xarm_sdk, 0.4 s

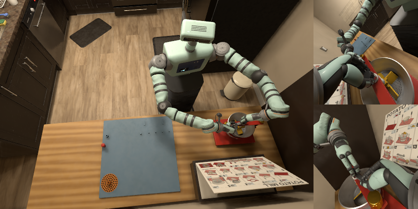R 580 140 218, -42 81 -40, 89 45 0, 0, tips 11 33 103, 14 44 104, 5 36 60. L 582 203 226, 0 0 -100, 15 99 0, 20, tips 13 -22 105, 18 -56 106, 3 -55 105. Base. Camera 791 -400 1207, -42 9 -90, 24 97 -1
right.set_servo_cartesian([579.9, 140.2, 217.7, -179.8, -66.2, 116.9])
right.set_gripper_position(0)
right.move_thumb(10.6, 33.2, 103.2)
right.move_index(14.5, 43.7, 103.8)
right.move_middle(5.4, 36.4, 59.7)
left.set_servo_cartesian([581.8, 202.6, 226.0, 179.9, -0.1, 171.5])
left.set_gripper_position(216)
left.move_thumb(13.3, -22.3, 104.7)
left.move_index(17.9, -55.7, 105.8)
left.move_middle(3.0, -55.1, 105.1)
base.move(0.0, 0.0, 0.0)

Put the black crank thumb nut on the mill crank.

right.set_servo_cartesian([579.6, 140.3, 217.8, -179.8, -66.2, 116.8])
right.move_thumb(12.7, 30.3, 104.5)
right.move_index(13.5, 48.0, 104.9)
right.move_middle(5.3, 36.6, 62.1)
left.set_servo_cartesian([581.7, 202.8, 226.3, 180.0, -0.2, 177.4])
left.set_gripper_position(358)
left.move_thumb(12.8, -16.8, 103.7)
left.move_index(16.8, -62.8, 104.6)
left.move_middle(3.3, -63.3, 104.3)
